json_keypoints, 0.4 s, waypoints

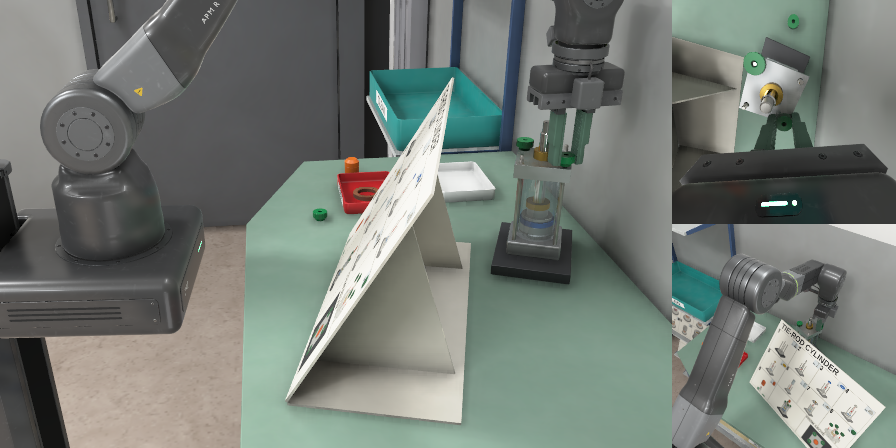R 702 -28 177, 0 0 -100, 99 14 0, 21. Base. Camera 373 -956 531, 1 90 -44, 100 -2 -2
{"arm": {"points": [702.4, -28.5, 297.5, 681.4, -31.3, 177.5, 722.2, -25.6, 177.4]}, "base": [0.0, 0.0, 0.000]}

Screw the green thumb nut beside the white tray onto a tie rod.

{"arm": {"points": [701.8, -29.5, 297.6, 693.4, -22.7, 177.7, 709.1, -35.2, 177.5]}, "base": [0.1, 0.0, 0.000]}
